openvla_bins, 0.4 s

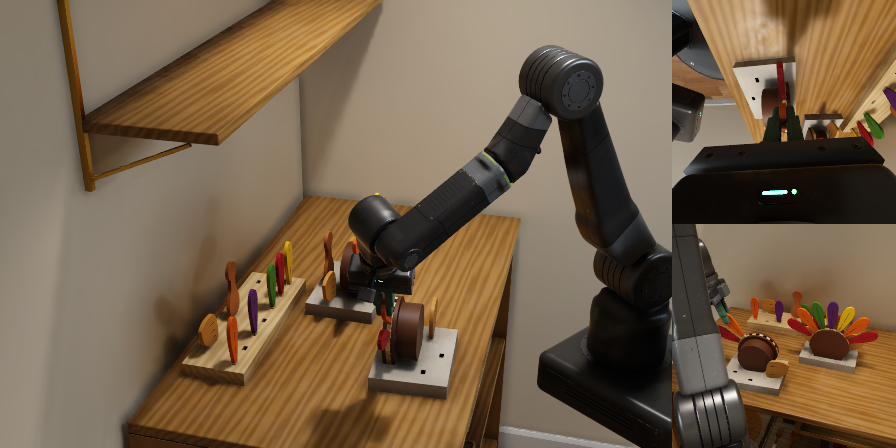R 88 152 1640, 10 68 72, -98 -8 21, 7. Base. Camera 1046, -2 -90 -44

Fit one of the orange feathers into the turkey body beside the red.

129 130 131 128 128 128 51 128 128 128
